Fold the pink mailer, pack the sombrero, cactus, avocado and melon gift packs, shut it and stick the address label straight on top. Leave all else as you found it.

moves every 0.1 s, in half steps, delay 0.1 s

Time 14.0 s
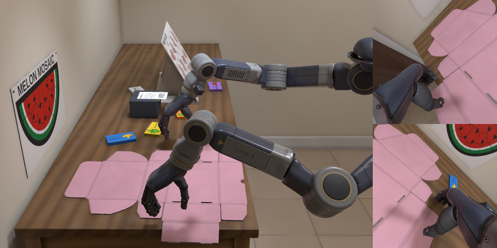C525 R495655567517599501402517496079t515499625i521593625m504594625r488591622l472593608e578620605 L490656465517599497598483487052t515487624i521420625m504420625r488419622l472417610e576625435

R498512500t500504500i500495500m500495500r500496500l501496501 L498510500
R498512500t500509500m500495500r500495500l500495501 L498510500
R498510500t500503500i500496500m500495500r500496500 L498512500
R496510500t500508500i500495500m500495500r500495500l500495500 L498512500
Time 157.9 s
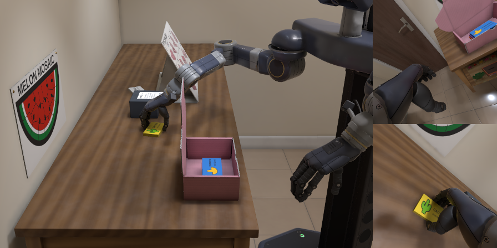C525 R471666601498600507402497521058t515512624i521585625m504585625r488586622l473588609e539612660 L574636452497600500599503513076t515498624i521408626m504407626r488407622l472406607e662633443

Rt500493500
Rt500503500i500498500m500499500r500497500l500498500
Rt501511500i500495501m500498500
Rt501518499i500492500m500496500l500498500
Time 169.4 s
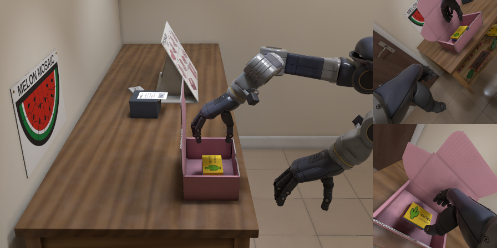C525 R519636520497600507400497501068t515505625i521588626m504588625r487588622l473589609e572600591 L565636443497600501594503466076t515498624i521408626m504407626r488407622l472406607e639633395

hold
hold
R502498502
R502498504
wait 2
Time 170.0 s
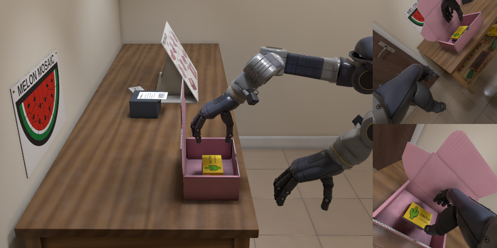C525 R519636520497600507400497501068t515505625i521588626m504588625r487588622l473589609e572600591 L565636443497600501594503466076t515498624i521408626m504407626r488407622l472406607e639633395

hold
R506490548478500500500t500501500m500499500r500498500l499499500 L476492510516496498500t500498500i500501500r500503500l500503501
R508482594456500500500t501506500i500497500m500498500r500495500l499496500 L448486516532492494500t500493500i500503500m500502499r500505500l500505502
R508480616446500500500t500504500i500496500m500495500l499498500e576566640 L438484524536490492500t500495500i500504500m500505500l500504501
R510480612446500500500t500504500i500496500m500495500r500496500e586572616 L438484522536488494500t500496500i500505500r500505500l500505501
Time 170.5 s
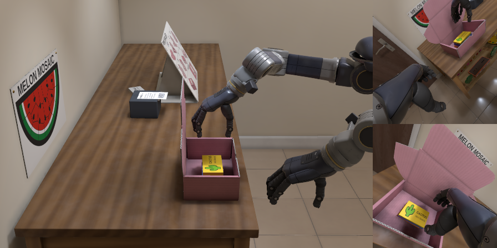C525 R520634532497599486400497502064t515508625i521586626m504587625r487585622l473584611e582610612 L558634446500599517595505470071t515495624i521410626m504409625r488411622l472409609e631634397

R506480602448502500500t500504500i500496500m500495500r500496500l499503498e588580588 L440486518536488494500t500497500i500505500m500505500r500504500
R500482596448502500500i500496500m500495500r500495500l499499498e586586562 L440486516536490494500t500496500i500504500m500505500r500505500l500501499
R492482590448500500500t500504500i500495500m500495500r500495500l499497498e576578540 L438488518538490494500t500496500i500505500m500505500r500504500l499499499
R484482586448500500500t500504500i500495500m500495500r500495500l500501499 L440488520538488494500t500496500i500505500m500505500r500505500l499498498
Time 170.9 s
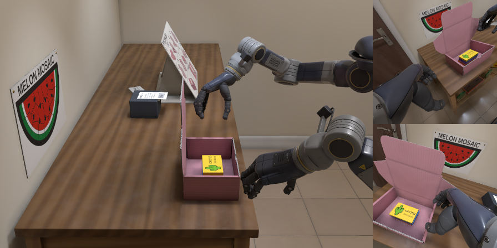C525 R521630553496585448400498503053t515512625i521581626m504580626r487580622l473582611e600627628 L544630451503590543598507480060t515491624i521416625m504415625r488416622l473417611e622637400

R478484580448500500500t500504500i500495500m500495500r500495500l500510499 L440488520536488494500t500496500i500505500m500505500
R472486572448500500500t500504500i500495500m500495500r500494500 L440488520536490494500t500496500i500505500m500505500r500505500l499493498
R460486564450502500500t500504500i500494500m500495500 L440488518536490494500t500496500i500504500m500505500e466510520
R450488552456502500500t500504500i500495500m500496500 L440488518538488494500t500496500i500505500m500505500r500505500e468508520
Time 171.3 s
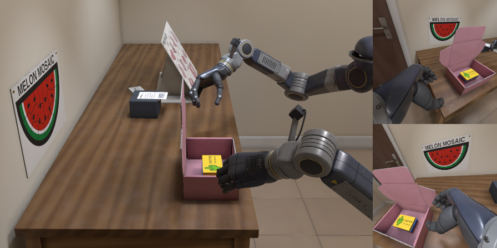C525 R515625569496558419400499504043t515517625i521575626m504574626r488573622l472590609e606640626 L530628456503574567599506489050t515486624i521422626m504421625r488422622l472411609e614639405

R434492524470500500500t500504500 L438488520538488494500t500496500i500504500m500505500r500504500
R428496496486500500500i500498500 L436490522536490494500t500496500i500505500m500505500r500505500
R454498488t500508498i500495499m500498499 L430492524532490494500t500496500
R486498494t500502500i500500499m500500499l500485501 L426492526528490496500t500496500
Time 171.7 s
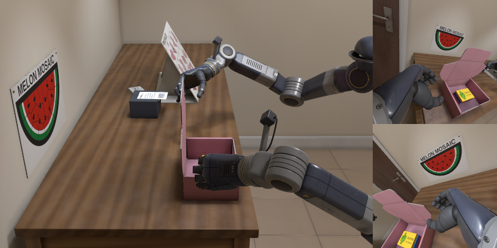C525 R500623573496542409400500504035t515521625i521571626m504571625r488572622l472590609e598638620 L515625462501552585600502498039t515481624i521427626m504427625r488427622l472409609e606641411

Ri500501500m500501500 L426492526518494498500t500498500i500502500
Rm500501501 L430494524508496500500t500493499i500505499m500503499l500501500e448472526
L456496516t500499500i500501500m500501500l500508500
Rl500498499 Li500499500l500514501
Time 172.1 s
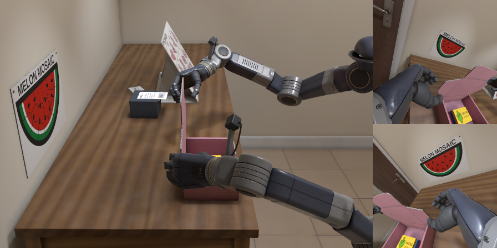C525 R500623573496542409400500505033t515523625i521571625m504571625r488572622l473575610e598638620 L499623467498542591600500502031t515476624i521432625m504430625r488428622l472411609e596637416

Lm500499500
L504498498i500498500l500507500
Ll500504499
hold
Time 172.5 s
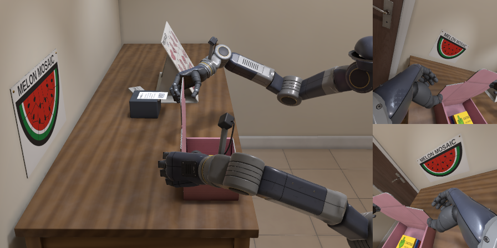C525 R500623573496542409400500505033t515523625i521571625m504571626r488572622l473574609e598638620 L498623467498542591600500503034t515478624i521429625m504429625r488428622l472426609e596638416

Ll500501500
R502498498
hold
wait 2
R506498480500502500500t500504499i500498499m500498499r500497500l500497500e502500502 L508498520500498500500t500496499i500501500r500503500l500503500
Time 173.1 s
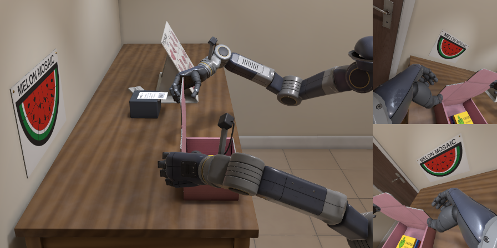C525 R500623572496542410400500505033t515523625i521571625m504571626r488572622l473574609e598638620 L498623467498542591600500503034t515478624i521429625m504429625r488428622l472426609e596638416

R510496460500504500500t501511498i500495499m500497499r500494500l500494500e504506500 L512498540500496500500t501488498i500506499m500502500r500506500l500506500
R510496450502506500500t500502500i500499500m500499500e502508496 L510498550498494500500t500495500i500505500m500504500r500505500l500505500
R504496448502506500500t500509498i500496499m500497499r500496500l500496500e498506494 L506496552498494500500i500504500r500505500l500505500
R502498446500506500500t499499501i500499501m500498501r500496500l500497500e494502492 L504496552500494500500t499500501i500503500m500504500r500504500l500504500
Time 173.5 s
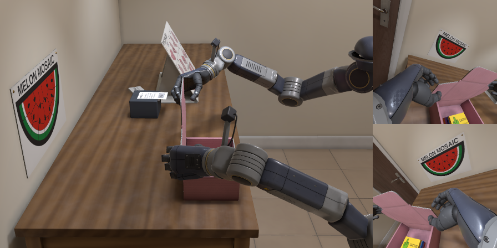C525 R501623562492543410400500509024t516529624i521568625m504569625r488566622l473568609e599639620 L500623478494543590600500506023t515471624i521434625m504432625r488434622l472432609e596639417

R502498450500506500500t499502501i500497501m500496501 L502496548500494500500t500498500i500504500m500504500
R504498470i500498501m500496500l500498500 L502498530t500499500i499500500m499500500
Rt500503499i500497499m500498499 L504498510t501490497i500504499m500502499
R502498500t502516495i500491497m500494498 L504498502t502480493i500510497m500504498
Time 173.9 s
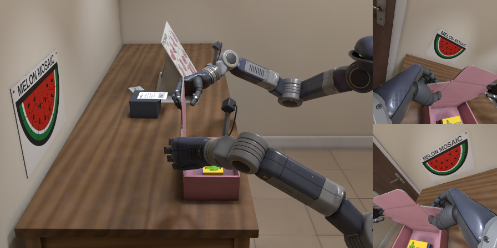C525 R501623556490543410401500511018t515531624i521564625m504564625r488563622l472565609e598640619 L500623484492543590600500509018t515468624i521436625m504435625r488437622l472435609e596640418

Rt500503500i500496500m500496500r500497500l500497500 Lt502480493i500511497m500506499r500503500l500503500
Rt500500501i500501500m500501500 Lt502480491i499511496m500506498
Rt500506498i500497499m500499499 Lt502484492i499511495m500505498l500503500
Rt500500499i500499500m500499500
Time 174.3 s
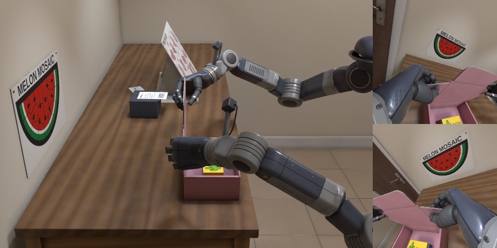C525 R501622556490543410401500511009t515537623i521560624m504562624r488561622l472563609e598639619 L500623484492543590600500509000t516454619i520442623m504440623r488439622l472437609e596640418

Rt501509497i500494499m500496500 Lt502484492i500513495m500505498r500505498l500503500
Rt502514494i499491497m500495499 Lt502484493m500505499
Rt502517493i499490497m500495498r500496500l500496500 Lt502485494l501503499
Rt501508497i499494498m500497499l500495500 Lt502486494i499512496
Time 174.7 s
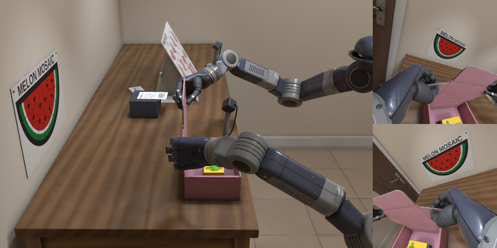C525 R500622556490543410401500511000t516544621i521557624m504558624r488560622l472562609e598639619 L500623484492543590600500509000t516455620i521443624m504441624r487441621l472439609e596640418

Lt502484492i499513495
Rt502517492i500488495m500495498r500495498 Lt502482491i499515495m501505498
Rt503521489i500486494m500494497r501494498 Lt502480490i499516494m501507498l499500500
Rt503522489i499485494m500493497
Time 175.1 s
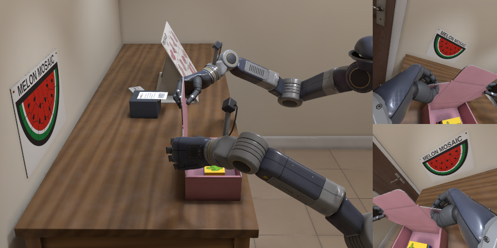C525 R500622556490543410401500511000t516544621i521556624m504557624r487557622l472558609e598639619 L500623484492543590600500509000t517455620i521443624m505442624r487441621l473440609e596640418

Rt503522489 Lt502479490i499517493
Rm501494498 Lt502479489m500507497l501501500
Rt503523489i500485494r500496498l501499500
Rt503523488m501493497
R504500498500504500500 L504498500500498500500
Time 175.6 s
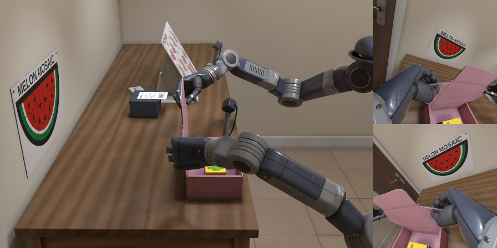C525 R500622556490543410401500511000t516545621i519557624m504557624r487557622l472558609e598640619 L500623484492543590600500509000t517455621i523443625m505442624r487442621l473440609e596640418

R508500498500516500500 L508500502500486500500
R514500496502526498500 L514500502498472500500t502478489i497518492r501501500
R518502496502532498500i501484493m500493497l499499500 L518500504500466500500
R518502496500534500500 L518500506500466500500
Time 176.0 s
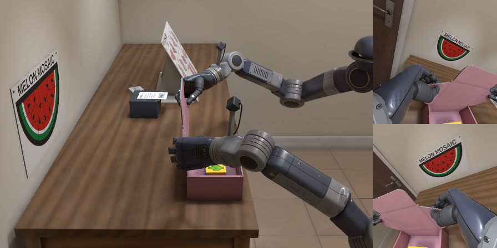C525 R502622555478544413403500525000t516545621i519556624m504557624r487557622l473558609e602641621 L501623484479544587597500523000t518455621i525444625m505442624r488441621l473440609e600642416

R516502494500534500500e512510504 L516500506500468500500e510508496
R516502492500534498500l500497499e504510496 L516500508500466500500e502510504
R516502492500534498500e496516486 L516500510500466500500e496516516
R516502490498534498500e488518478 L516500512500466498500e488518524
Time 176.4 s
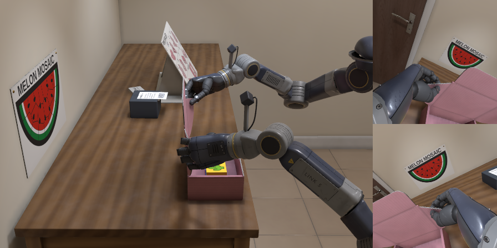C525 R504622555456544422413499549000t516544621i522556624m504557624r487557622l473558609e603644621 L504623485457544579588501547000t518455621i525444625m505442624r488441621l473439609e601645417

R514502490498534498500e482516472 L514502512502466498500e482516530
R512502490500534498500e476512468 L512502512502466500500e480514532
R512502488500534498500e472508466 L512502514500466500500e474508536
R512504488498534500500e470504464 L512502514500466500500t501477488i494518492e470504538
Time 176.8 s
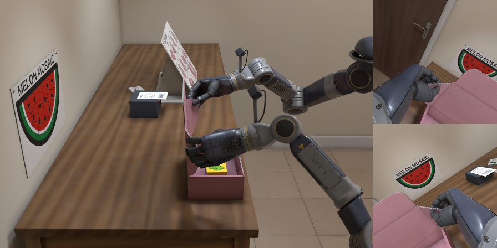C525 R507622553438544435428499569000t516544622i522556624m504557624r487557622l473557609e599647614 L506623486439544566573501568000t518455621i526444625m505442624r488441621l474439609e597647423

R512504486498530500500 L512502518502470500500e470500536
R512502484498524498500 L512502518502476498500
R508502488498514498500 L508504514i501517493
L502506508500496498500
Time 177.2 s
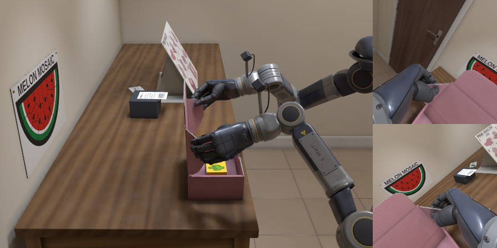C525 R509622551426543449443500582000t516544622i522556624m504557624r487557622l473557609e594647609 L508622488427543553559501581000t515455621i517443625m504442624r488441621l472439609e592647429

R500502496500500498500
hold
R500502496t501521490i498487494m500494498r501497499l499499500 L500506506t503480490i502516493r500501500
R502504486500502498500t500516493i498489496m500496499 L502508516500498498500t502485493i502513495m500506498
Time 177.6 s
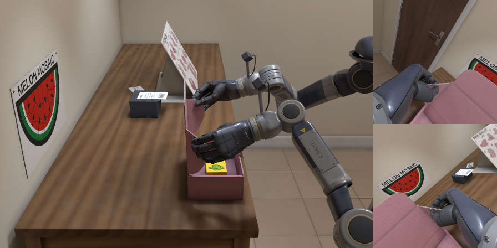C525 R509622551425543450444499583000t516544622i522556624m504557624r487556622l473556609e594647609 L508622488426543552558501582000t516455621i518443625m504442624r488441621l472439609e592647429

R504504476500504498500t500513495i498490497r500498499 L504508526500496498500t502488495i502512495m500505498l500501500
R506506468498504500500t500511496i498491497m501497499l500499500 L506508534502496498500t501491496i501511496m500504498
R506508466498504500500t499509496i499491496r500499500 L506508536500496498500t500492497i501511496m500503499r500502499
R506508466500504498500t499508496i499491496m500498499r500499500 L506508536500496498500t500493497i500510496m500502500
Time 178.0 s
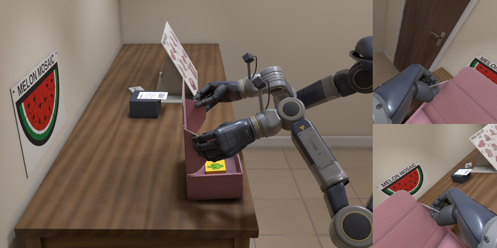C525 R509622547423542452447500585000t517543623i521559625m504557625r488555621l472555609e591647604 L509622492424542549554500584000t517456622i520442625m504443624r488441622l473440609e589647434

R508508466502502496500t498508497i500491497e480490478 L506510534500498498500t499492497m500500501l500501500
R516512472504500494500t497508497m500498500e486492488 L514512526498500494500t498492497i500510497
R526516478504496490500t497507497i500490497m500497499e494498492 L524516522494504490500t497493497
R528520480504494488500t497506497e498502494 L528520518494506488500m500502499
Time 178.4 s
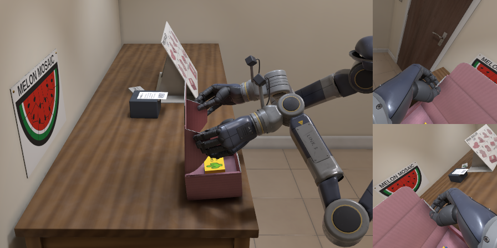C525 R512623545421544457452499588004t517542623i522562626m504560626r488554621l472555609e588645602 L512623495422544545550500587003t518458623i521438626m504441626r488443621l473441609e587646437

R528524482506494486500e498502496 L528524516494506486500i499512496
R526528484506494486500e498500496 L526528516492506486500
R524528484506492486500t498506498e500504498 L524530516492506486500t498493497m500501499r499499500
R522530486506492486500 L522532514494506486500
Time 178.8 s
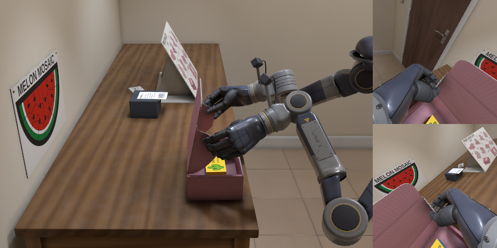C525 R518626544425551459452500588005t516542623i522564626m504559625r488554621l472555609e588645601 L518626495426551543550501587004t517458622i521437626m504441625r488443621l473441609e587646437

R522532486506494486500m501498499 L520532512494506486500t498494498e502502500
R520532488506494486500 L520532508494506486500e502500498
R518530492506494486500 L518532506494506486500t499495498m500502499
R518530496506496488500m500500501 L518532504494504488500
